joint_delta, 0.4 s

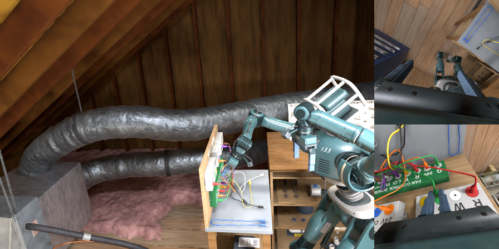R joints 113 29 -107 97 74 -81 -90, 570 -149 235, 53 -20 -82, 37 93 1, 13. L joints 160 48 -119 99 -43 110 -132, 331 250 448, 0 0 -100, 0 -100 0, 110. Torso joints 380. Base. Camera 886 1316 1038, -10 -94 -32, -98 14 -11

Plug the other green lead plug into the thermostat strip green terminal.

R498507501500494513482487 B500500500
